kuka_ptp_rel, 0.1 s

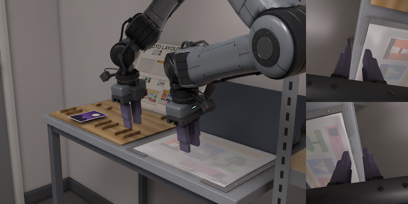R joints -4 55 -76 134 10 -76 -27, 145 -158 114, 18 3 -98, -97 -15 -18, 26. L joints 66 -6 -135 125 -75 -46 146, 116 72 115, 11 2 -99, 98 15 11, 26. Torso joints 670. Base. Camera -454 -856 478, 55 79 -27, 82 -57 0

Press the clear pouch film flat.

END
